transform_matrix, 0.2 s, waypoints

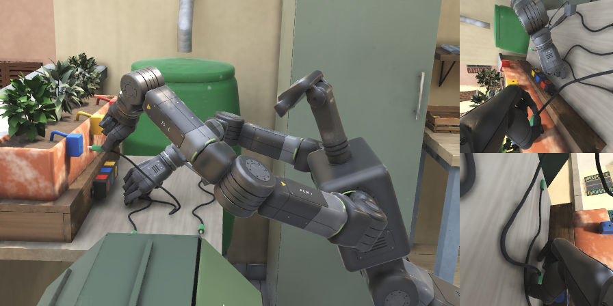R 663 -6 1, 55 -33 -77, 52 85 0, 13, tips 17 27 106, 17 67 108, 6 44 74, -10 40 66, -21 39 59. L 703 143 183, 62 7 -78, 7 99 14, 0, tips 18 -37 107, 19 -52 108, 6 -45 62, -10 -44 56, -22 -42 51. Base. Camera 425 1451 600, -1 -95 -30, -100 0 4
right matrix: -0.654 0.520 0.549 0.663 0.401 0.854 -0.332 -0.006 -0.641 0.003 -0.767 0.001; gripper: 0.013; thumb: 0.017 0.027 0.106; index: 0.017 0.067 0.108; middle: 0.006 0.044 0.074; ring: -0.010 0.040 0.066; little: -0.021 0.039 0.059
left matrix: -0.779 0.067 0.623 0.703 0.140 0.988 0.068 0.143 -0.611 0.140 -0.779 0.183; gripper: 0.000; thumb: 0.018 -0.037 0.107; index: 0.019 -0.052 0.108; middle: 0.006 -0.045 0.062; ring: -0.010 -0.044 0.056; little: -0.022 -0.042 0.051
base: 0.000 0.000 0.000

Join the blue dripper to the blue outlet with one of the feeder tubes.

right matrix: -0.655 0.521 0.548 0.666 0.401 0.854 -0.333 -0.009 -0.641 0.001 -0.768 0.000; gripper: 0.014
left matrix: -0.780 0.067 0.623 0.703 0.140 0.988 0.068 0.143 -0.610 0.140 -0.780 0.183; thumb: 0.020 -0.054 0.096; index: 0.022 -0.037 0.097; middle: 0.006 -0.045 0.063; ring: -0.010 -0.044 0.055
